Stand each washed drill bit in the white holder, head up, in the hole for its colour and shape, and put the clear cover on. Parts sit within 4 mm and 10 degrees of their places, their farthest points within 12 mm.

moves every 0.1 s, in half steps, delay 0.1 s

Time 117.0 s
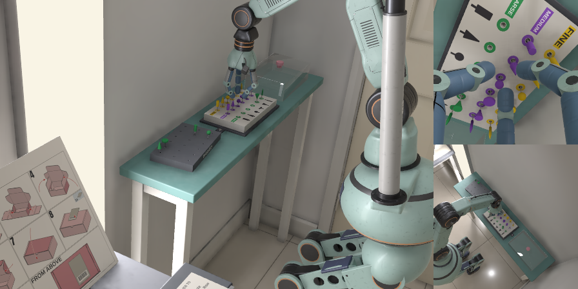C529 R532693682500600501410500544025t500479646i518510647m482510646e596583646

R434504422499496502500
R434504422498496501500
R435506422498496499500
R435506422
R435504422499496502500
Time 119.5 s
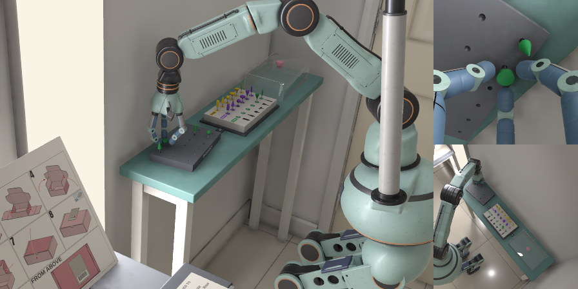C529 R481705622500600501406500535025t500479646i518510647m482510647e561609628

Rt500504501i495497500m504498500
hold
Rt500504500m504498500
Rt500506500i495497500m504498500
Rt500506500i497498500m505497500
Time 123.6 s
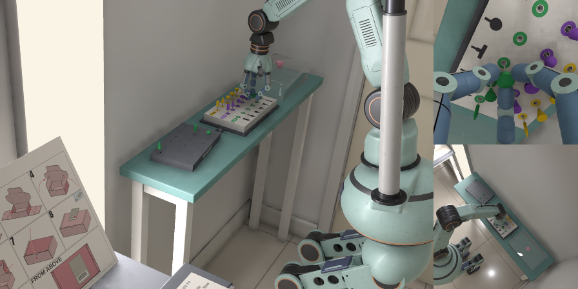C529 R547701697499600500411499546014t500485646i513507647m487508646e599584651

R500516500t500503499i496497498m504498499
R500510500t500501499i499499499m501499499
Rt500499500i501501500m499501500
Rt500497500i503502500m497502500
Rt500497500
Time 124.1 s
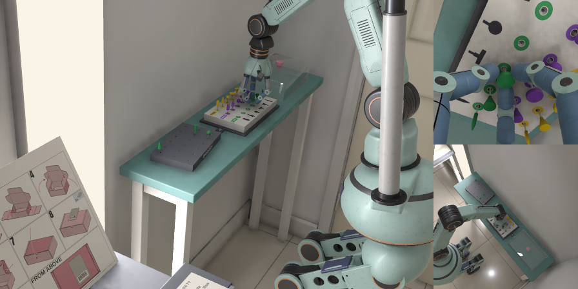C529 R547703697499600500411499546017t500483647i514508647m485509646e598585653

hold
R500498500i502501500
R500486500t500499500
R501472498t500501500i499499500m500499500
R495456488t500504499i494497498m505497498
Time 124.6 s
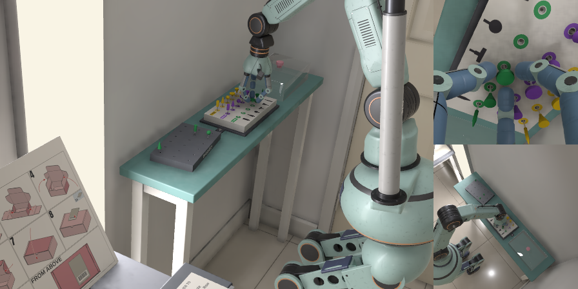C529 R547701697499600500411499546022t500481646i517510647m483510646e598584652

R483446472500498500500t500501500i499500500m500499500
R464464445501496498500t500503499i496498498m504498498
R451490421499496498500t500499501i502501501m499501501
R444504408498496499500
R444508406499494502500
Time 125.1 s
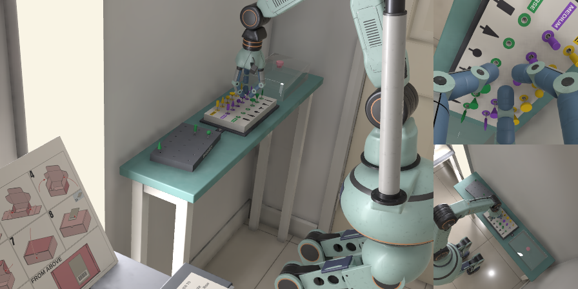C529 R539693683500600501410500544017t500483646i513508646m486508646e601581646

R443508406499494502500
R442508408498494499500
R442510408498494499500
R444508408
R445508411499496502500
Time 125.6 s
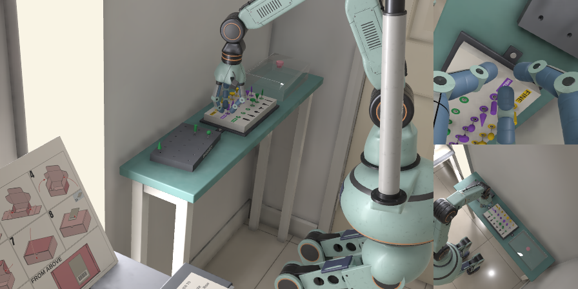C529 R523695657500600501408500539019t500482647i515509647m485509646e594583641

R449508418499494502500
R459506436498494501500
R472504454498494501500
R486502477
hold
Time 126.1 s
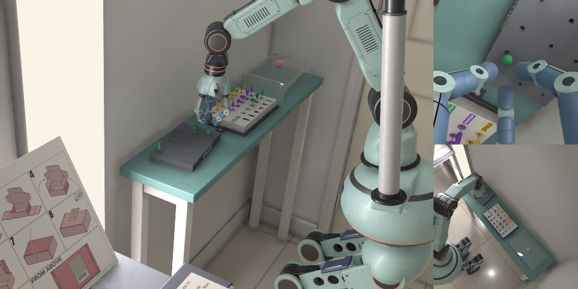C529 R512697639500600501406499534019t500482647i515509647m485509646e586587636

R500500500
hold
R500502500
R502516501
R502530499
R501534498
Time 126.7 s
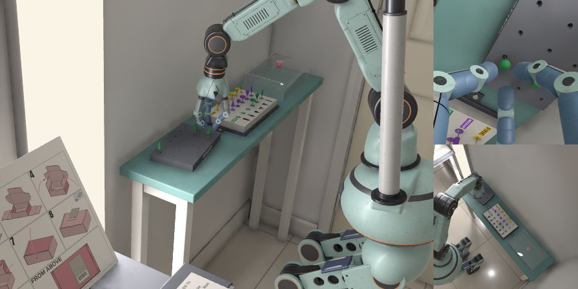C529 R512699639499600500406499534019t500482647i515509647m485509646e585588636

R500532500
R502522501
R500510500
R500504500
hold
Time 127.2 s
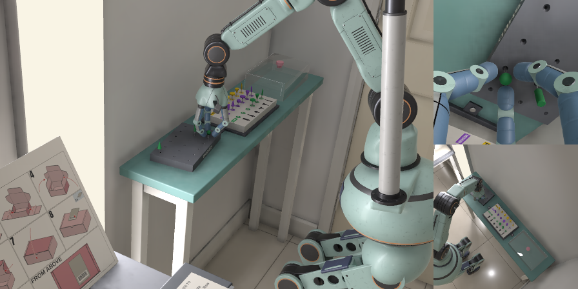C529 R512705639499600500406499534019t500482647i515509647m485509646e582590636

hold
Rt500506500i496497500m504498500
hold
Rt500506500i495497500m504497500
Rt500506500i495497500m504497500
Ri499500500m502499500
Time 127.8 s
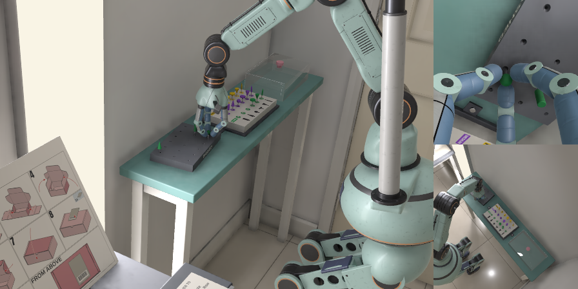C529 R512705639499600500406499534011t500487647i512507647m488507647e582590636

Rt500504497i495497497m505498497
R500498500t500504497i494496496m507497496
R500488500
R500474500i494497497m506497497
R500456500500502500500i494498497
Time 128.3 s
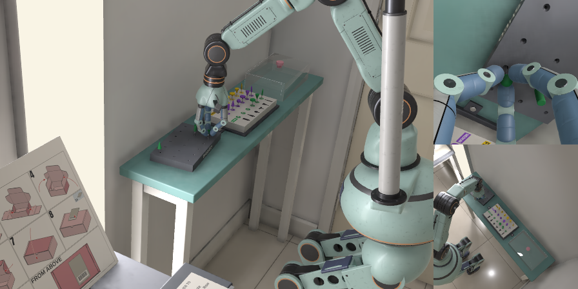C529 R512704639499600500406499534008t500489647i511506647m489507647e582590636

R503440505
R517436528500504500500
R534448554501506498500
R545470572501506498500
R551490582500504500500
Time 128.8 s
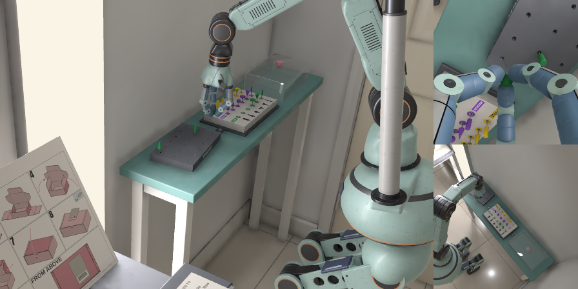C529 R516690645499600500407499537008t500489647i511506647m489507647e591584637

R554498585500504500500
R554500585501506498500
R552500584
R552500584502504501500
R552502584502506501500
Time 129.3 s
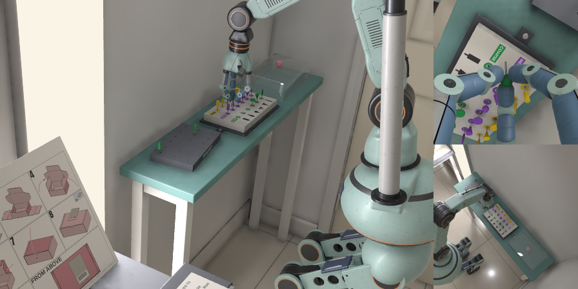C529 R530688668500600500409500541008t500489647i511506647m489507647e600581641

R552504584501506498500
R543518571501504498500
R532532553502504499500
R517536528502504501500
R504532507
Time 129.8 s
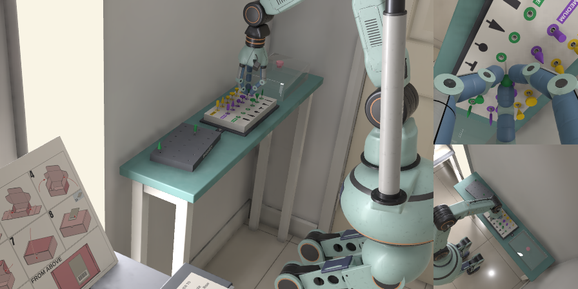C529 R543692688500600500411500546008t500489647i511506647m489507647e602581646

R500518500
hold
hold
hold
R499510502
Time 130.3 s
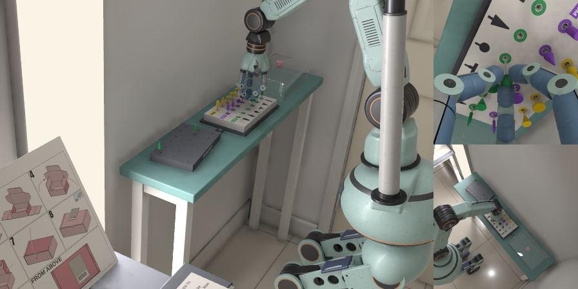C529 R543697689499600500411499546008t500489647i511506647m489507647e600582648

R501520504
R501524502
R500522500
R498520499
R499516498t500503499i495499498m504498498
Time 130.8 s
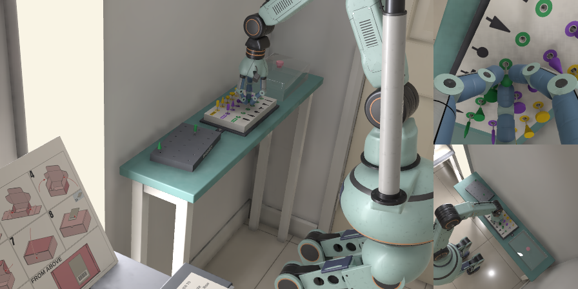C529 R543702690499600500411499546008t500489647i511506647m489507647e598583649

R501510498t500501499i498500499m502499499
Rt500499500i501500500m499501500
Rt500497500i503501500m497502500
Rt500495500i504502500m496502500
hold
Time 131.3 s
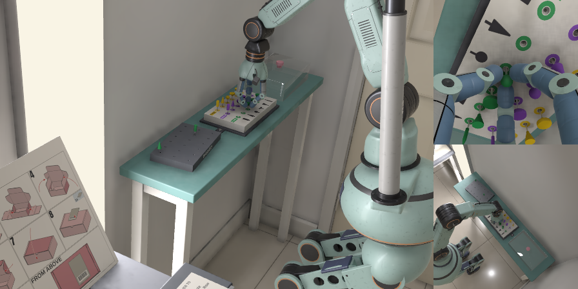C529 R543704690499600500411499546012t500487647i512507647m486508647e597584650

Rt500496500m499500500
Rt500498500
R500498500
R500486500m501500500
R498472499t500501500i499500500
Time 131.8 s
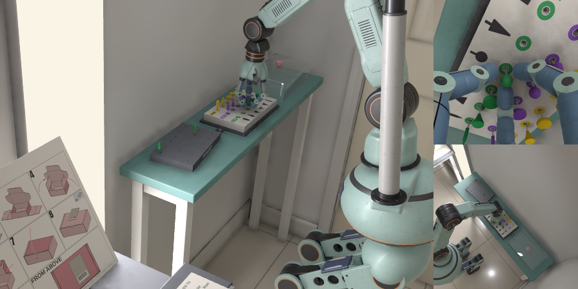C529 R543704690499600500411499546018t500483647i515508647m485508647e597584650

R492456491t500504498i494497497m505497497
R483446480t500501500i499500500m501500500
R462460453
R441486430500498500500
R432500421501496498500
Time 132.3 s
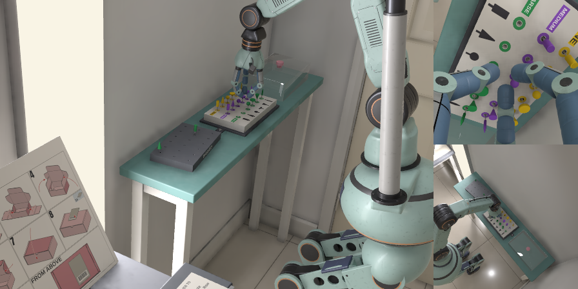C529 R539693684499600501412499547014t500484646i513507646m487508646e601581646

R430504419498496499500
R431506417498496501500
R430506419499496502500
R432506419500496500500
R432506419498496499500
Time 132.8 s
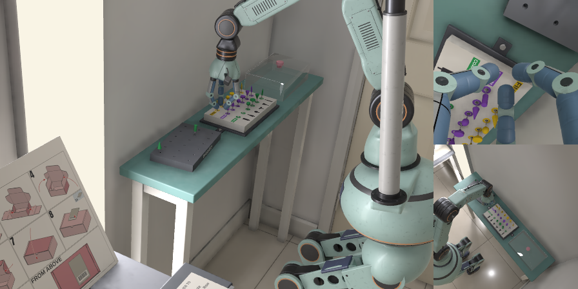C529 R518694660500600501410499543016t500484647i514508647m486508646e592585642

R430506419498496501500
R432506419499496502500
R432504419499496502500
R432504419498496501500
R432506421498496501500
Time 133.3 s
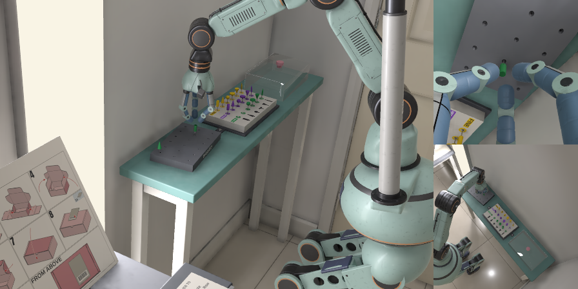C529 R501695639500600501408500540016t500484647i514508647m486508647e578592636

R432506421500496500500
R434506422500496500500
R440506428499496502500
R452504444499496502500
R466502461499496502500
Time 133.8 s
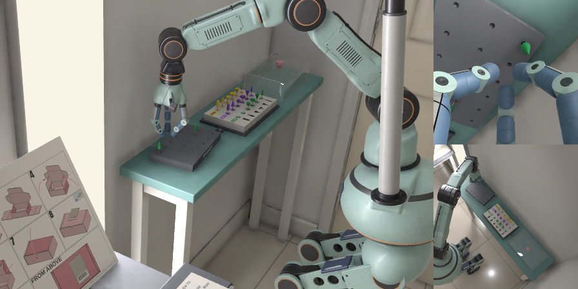C529 R483697618500600501407500536016t500484647i514508647m486508647e564605626

R483500478
R495500494
hold
hold
R498516501
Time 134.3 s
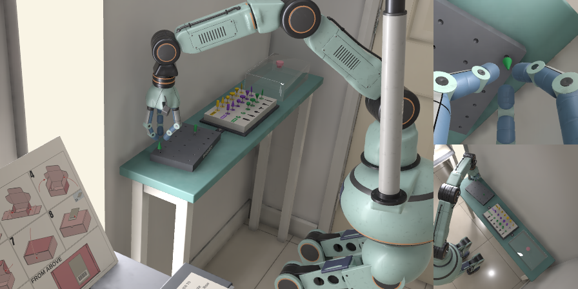C529 R478697613500600501406499535016t500484647i514508647m486508647e561609624

R497530503
R497536503
R499532502
R499522502
R500512500
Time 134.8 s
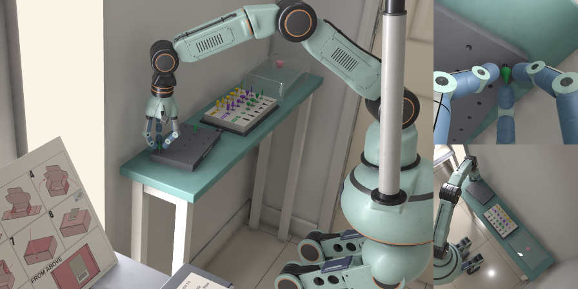C529 R478704613500600501406499535016t500484647i514508647m486508647e559612624

R500504500
hold
Rt500505500i496497500m504497500
hold
Rt500505500i495497500m504497500
Rt500505500i495497500m505497500
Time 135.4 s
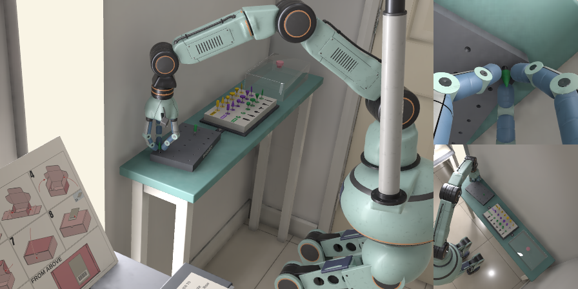C529 R477705613499600501406499535010t500487647i512506647m488507647e559612624

Rt500505500i495497500
Rt500502499i497499498m503499498
Rt500504497i493496496m506497496
Ri494496495
R500498500
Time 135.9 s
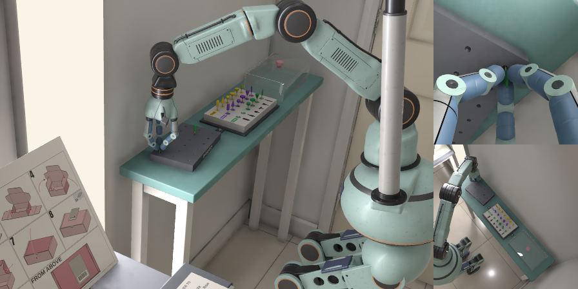C529 R477705613499600501406499535005t500490647i509505647m490505647e559612624

R500486500
R500470500
R502446501
R508430507
R530436532500502500500
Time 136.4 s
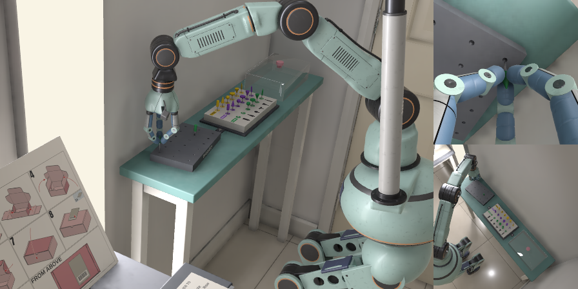C529 R478698613499600501406499535004t500490646i509505646m491505647e561610624

R553454560500504500500
R568476574499506498500
R572492580
R572500582501504498500
R572500582502504501500
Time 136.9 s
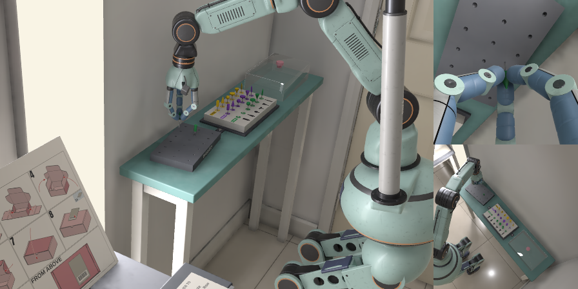C529 R492688629499600500407500538004t500490646i509505646m491505647e574596632

R572500580500504500500i495497497
R574500581501504498500
R574500582501504498500
R572500580501504498500
R572500580502504499500
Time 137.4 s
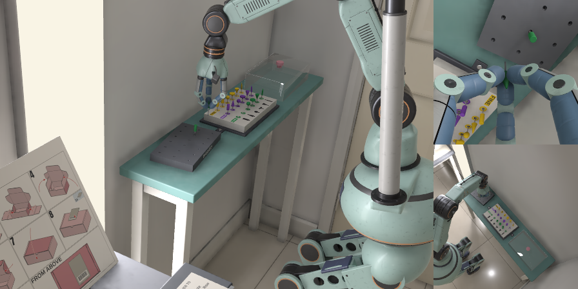C529 R512688651499600500409499541004t500490646i509505646m491505647e589586639

R572500582502504499500
R572500582500504500500
R572502580500504500500
R562516571502504499500
R548530556502504499500
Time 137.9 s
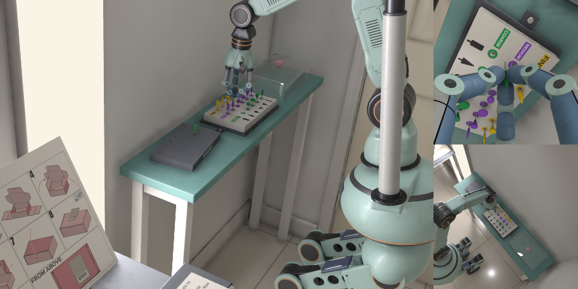C529 R532688674499600500411499545004t500490646i509505646m491505647e601581643

R528536533
R509534511
R500522500
hold
hold
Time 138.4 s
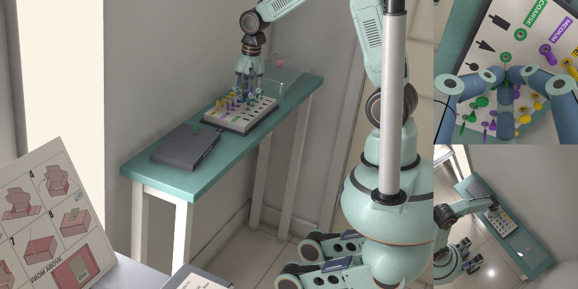C529 R539696682499600500411499546004t500490646i509505646m491505647e600582645

hold
R499510502
R499520504
R499524502
R500522500
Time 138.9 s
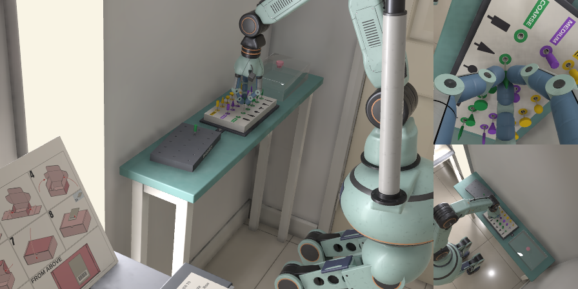C529 R539698682499600501411499546004t500490646i509505646m491505647e599582646

R501520498
R501516498t500503499i496498499m504498498
R500510500t500501499i499499499m501499499
Rt500499500i501501500m499501500
Rt500497500i503502500m497502500
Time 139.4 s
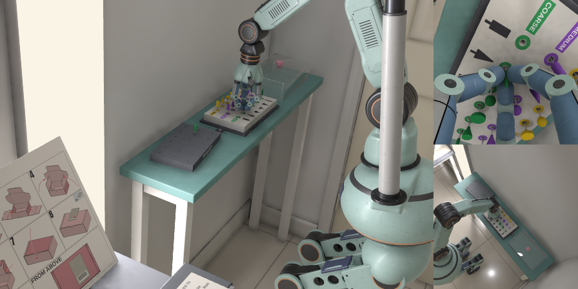C529 R539703682499600501411499546005t500490647i509505647m491505647e597584648

Rt500496500i503502500m497502500
hold
hold
Rt500499500
R500498500
R500488500
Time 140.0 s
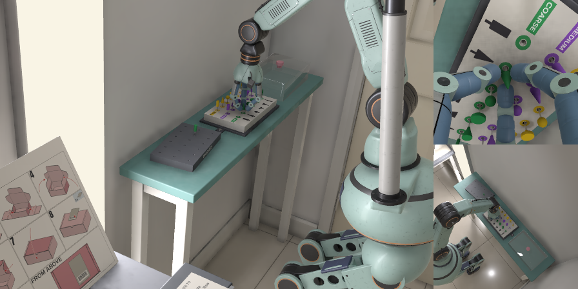C529 R539703682499600501411499546013t500485646i513507647m487507647e597584648

R499474498t500499500i501501500m499501500
R492456491
R479448479500498500500
R457466456500496500500
R434490434498494499500
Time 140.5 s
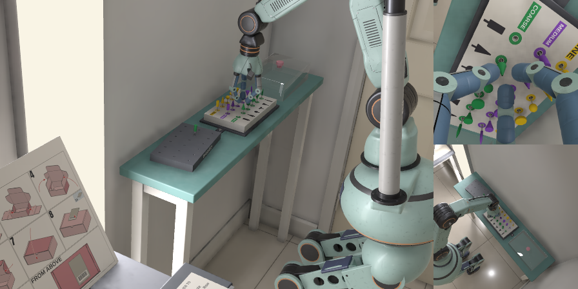C529 R537694680499600501411499546015t500484646i513508647m486508647e600581645

R425506423498494499500
R425510423500494500500
R425510423500494500500
R425510423500494500500
R428510426498494501500
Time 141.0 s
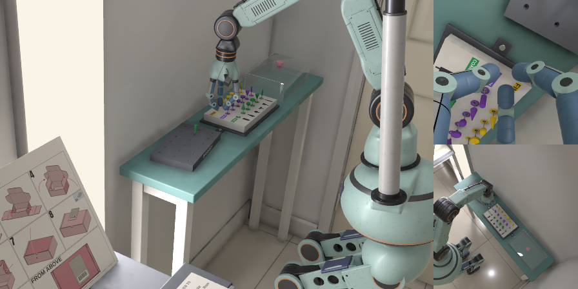C529 R518695660500600501409500541015t500484646i514508647m486508647e589586642

R434508434498494501500
R449506447499494502500
R463506462499494502500
R481502480
hold
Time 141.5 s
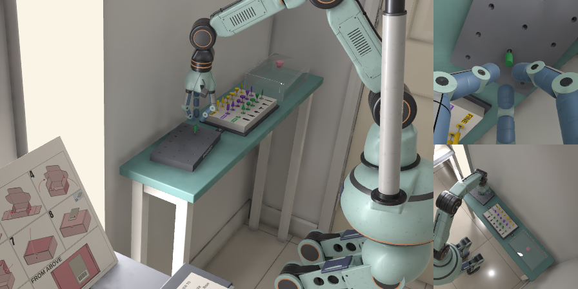C529 R501697643500600501406500535015t500484646i514508647m486508647e578593637

hold
hold
R502514501
R504526499
R502528499
